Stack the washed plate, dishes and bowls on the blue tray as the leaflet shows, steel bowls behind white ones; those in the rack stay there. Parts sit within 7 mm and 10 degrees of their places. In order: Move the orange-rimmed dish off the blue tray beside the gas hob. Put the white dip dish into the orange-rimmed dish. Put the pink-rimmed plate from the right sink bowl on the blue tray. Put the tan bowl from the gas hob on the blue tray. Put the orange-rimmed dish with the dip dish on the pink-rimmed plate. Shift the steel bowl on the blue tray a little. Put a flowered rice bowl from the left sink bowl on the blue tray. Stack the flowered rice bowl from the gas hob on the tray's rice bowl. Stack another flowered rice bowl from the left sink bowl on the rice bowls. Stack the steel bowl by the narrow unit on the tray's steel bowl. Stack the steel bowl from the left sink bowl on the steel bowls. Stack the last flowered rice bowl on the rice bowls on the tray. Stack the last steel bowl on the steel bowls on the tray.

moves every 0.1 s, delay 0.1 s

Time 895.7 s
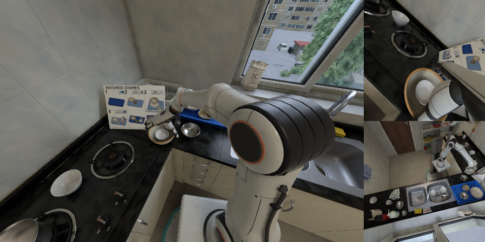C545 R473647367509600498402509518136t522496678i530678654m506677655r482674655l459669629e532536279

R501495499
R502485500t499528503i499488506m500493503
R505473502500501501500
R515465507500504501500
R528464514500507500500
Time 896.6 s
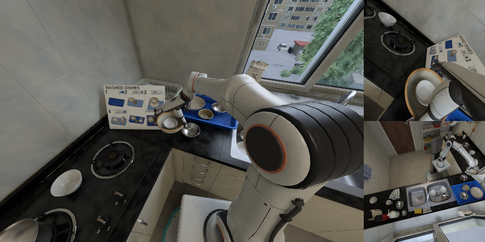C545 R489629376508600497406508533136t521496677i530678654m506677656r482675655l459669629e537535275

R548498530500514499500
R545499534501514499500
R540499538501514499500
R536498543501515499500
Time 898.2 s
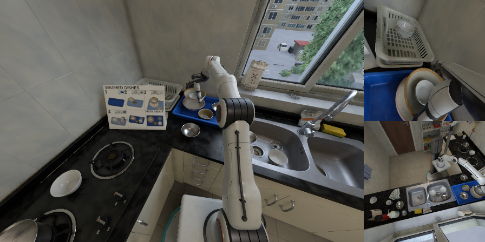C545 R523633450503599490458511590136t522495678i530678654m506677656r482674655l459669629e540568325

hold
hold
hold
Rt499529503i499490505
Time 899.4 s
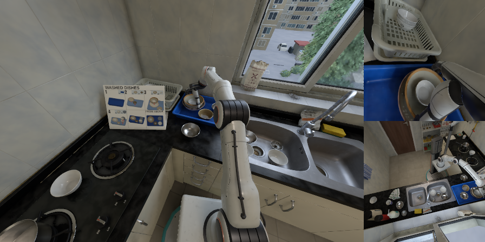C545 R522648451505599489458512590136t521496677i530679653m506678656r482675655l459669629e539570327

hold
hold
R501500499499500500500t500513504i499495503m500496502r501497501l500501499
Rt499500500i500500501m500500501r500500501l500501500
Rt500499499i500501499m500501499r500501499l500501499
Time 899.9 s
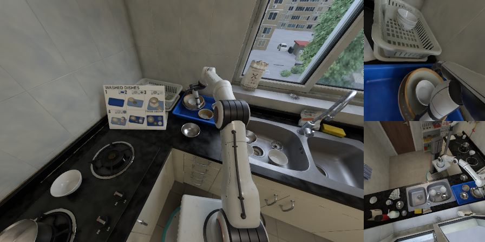C545 R522648451505599489458512590136t521496677i530679653m506678656r482675654l459669629e539571328

R501500498t498499499i500502498m500502498r500502498l499502498
Rt500499499i500502497m500503497r500503497l499503497
Rt500496496i500503496m500503496r500504496l499503497
Rt501494495i500503496r500504495l499503496
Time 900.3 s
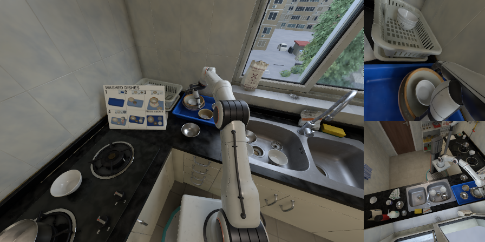C545 R523648451505599489458512590136t520494677i530681651m506680654r482677653l458671626e539571328

R500499499t500477489i500502498m500501499r500504496l498506493
Rt500470486i500500501m500500501
Rt500471486i500497504r501501499l500503497
Rt501481489
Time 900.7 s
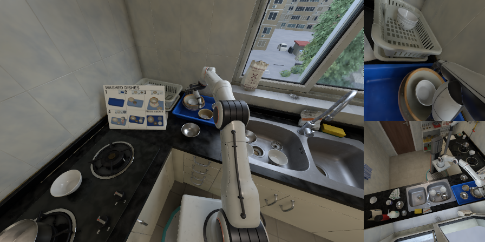C545 R523648451505599489458512590136t521474666i530684648m506682652r482682648l456677619e539571328

Rt502489491
hold
Rt500497496
hold
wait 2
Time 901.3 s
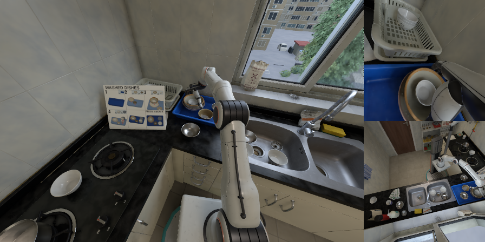C545 R522648451505599489458512590136t521452652i530681652m506681652r482682647l457676621e539571328

R500498499
R500498500
R500498501
R500494501
R500485499
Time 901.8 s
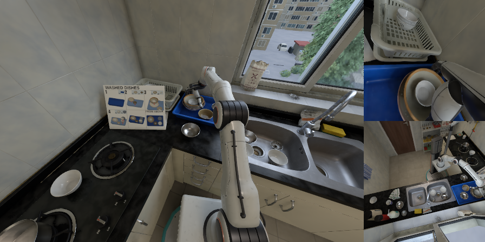C545 R522648452505599489458512590136t521452652i530681652m506681652r482682647l457676621e539572328

R500475499t500499499
R500468500
R500470500
R500476500
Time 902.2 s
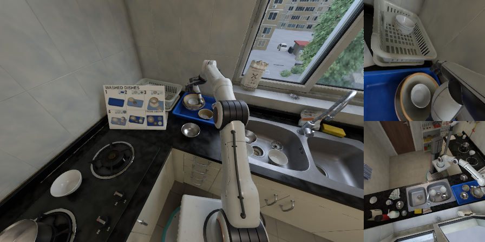C545 R522637452505599489458512590136t521452652i530681652m506681652r482682647l457676621e539571328

R501485499
hold
hold
hold
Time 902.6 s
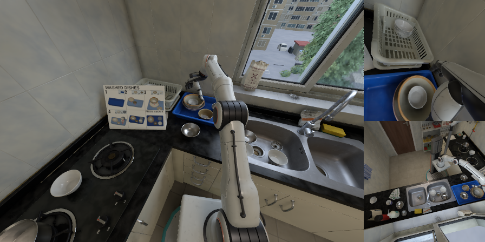C545 R522632452505599489458512590136t521452652i530681652m506681652r482682647l457676621e539572329

hold
Rt500500501i500499502
Rt501506507i501492510m501495505r499488506l500499501
Rt502515515i503482518m502485514r499438512l502471522
Rt501525519i503474520m503481518r501390483l508414523
Rt497526515i502475515m502479517r503396445l512388482
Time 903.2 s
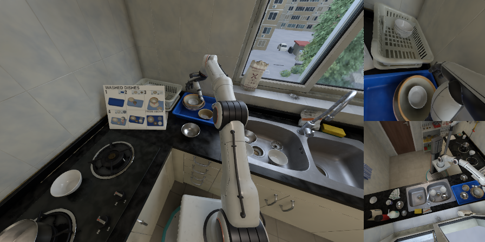C545 R522632452505599489458512590136t522458659i531674661m507676658r482662656l458668629e539572329

Rt500517508i501484508m501486510r507441438l509414439
R500498499t500509503m500487507l507466443
hold
Rr500500497l501500497
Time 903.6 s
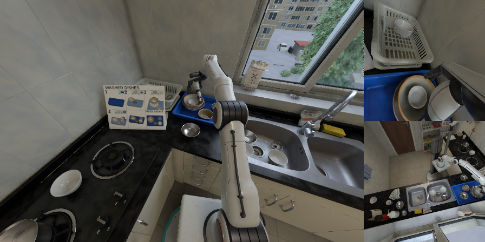C545 R522632452505599489458512590136t521484675i533649677m509654676r486558598l469555593e539572329

Rr500500498l501500497
Rr500500498
R503499498t500503501i500497501m500496500
R512500496501499500500l500500498
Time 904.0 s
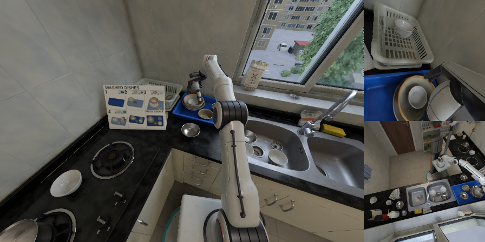C545 R522632452505599489458512590136t521485675i534649677m509650678r486557594l470554587e539572329

R524500493502498501500l500501498
R536500489503497502500
R544501487503496502500
R548501486502496502500
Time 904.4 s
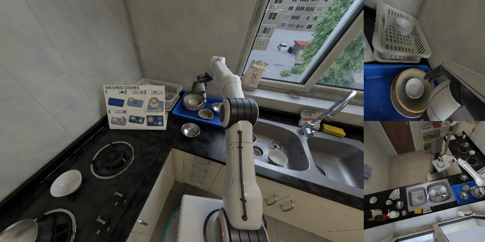C545 R533633449504600492454509589136t521488676i534646678m509646678r486557594l470555585e543567325

R550502486502496501500
R549502486503496501500
R550502486503496502500
R547501486502496502500
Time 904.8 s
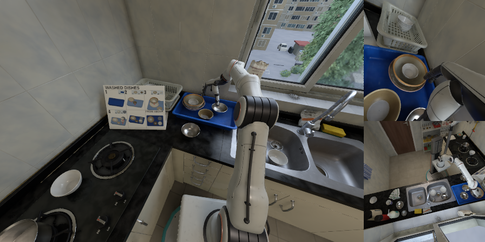C545 R555634444502600497448503586136t521488676i534646678m509646678r486557594l470555585e553562320

R545501487501496501500
R536501490501497501500
R524501493501498501500
R511500496
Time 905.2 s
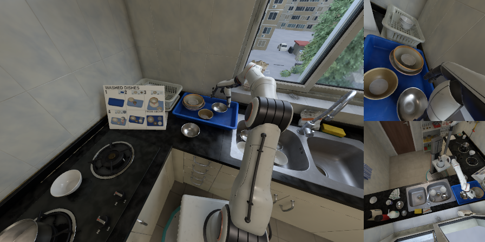C545 R572635440500600500444500583136t521488676i534646678m509646678r486557594l470555585e561562318

hold
hold
R500500499
hold
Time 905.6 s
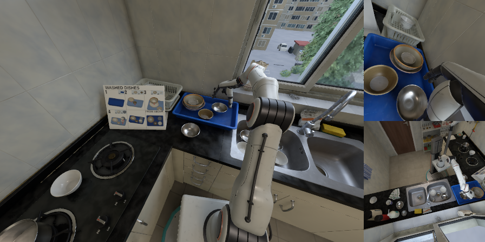C545 R573635439500600500443500582136t521488676i534646678m509646678r486557594l470555585e562562318

hold
hold
R499499498
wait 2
R500500500
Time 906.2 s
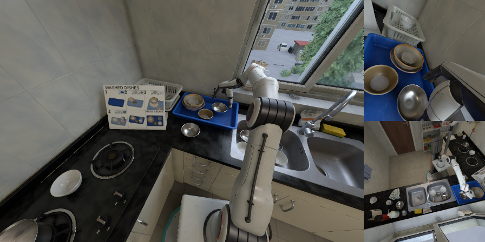C545 R573635439500600500443500583136t521488676i534646678m509646678r486557594l470555585e562562317

R499508499
R498518499
R497526499
R498528499500499500500
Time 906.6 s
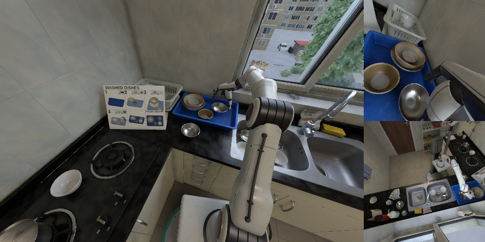C545 R573640439500600500444500583136t521488676i534646678m509646678r486557594l470555585e562563318

R499522498
R500514498
R500506499
R500502499
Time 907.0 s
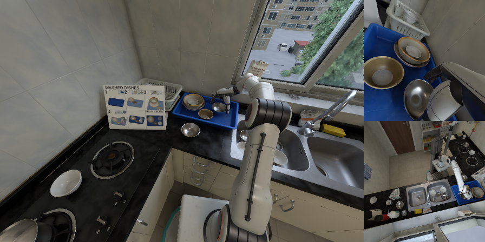C545 R572649439500600500443500582136t521488676i534646678m509646678r486557594l470555585e563564319

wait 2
Rt500506501i500496500m500497500
Rt500508501i500494500m500494500
Ri500494500
Rt500505500i500495500m500494500
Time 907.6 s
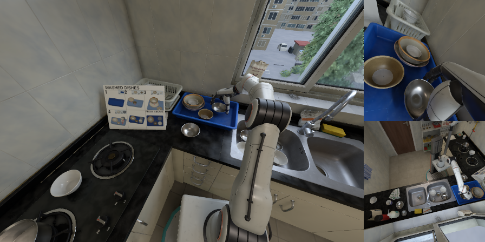C545 R572650439500600500443500582128t522493677i533642678m508643678r486557594l470555585e563564319

Rt500504500i500494500m501494500
Rt500504500i500495500m501494500
Rt499500500i500499500m500495500
Rt500499500m500495500
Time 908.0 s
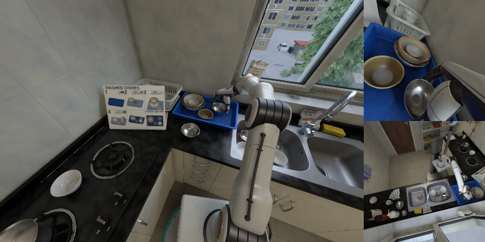C545 R572650439500600500443500582117t522497677i533635678m509636678r486557594l470555585e563564319

Rt500506501i500496501m500498501r500500499l500500499
Rt501514501i500493501m500496500r500500496l501500496
R500497499t501519502i500491501m500494500
R502488500r500500496l502501496
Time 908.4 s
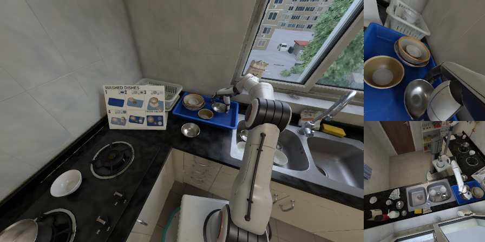C545 R572650439500600500443500582115t521498677i534634678m509634678r486557593l470555584e563564319

R507478501t500516501m500493500r500500496l501501496
R519471502i499491501r500500496
R529471504500501500500r500501496l500500497
R529476504r500501496l500501497
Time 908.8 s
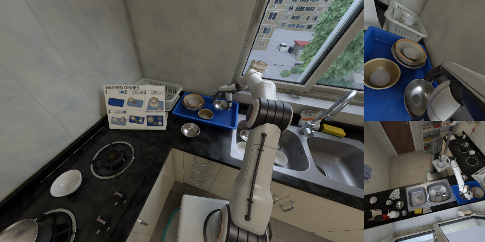C545 R576642440500600500443500582113t522499677i534634678m509634678r486557587l470556579e564565319

R521483503
R511491501r499501496l500501497
hold
R500499499r499501497l500501497
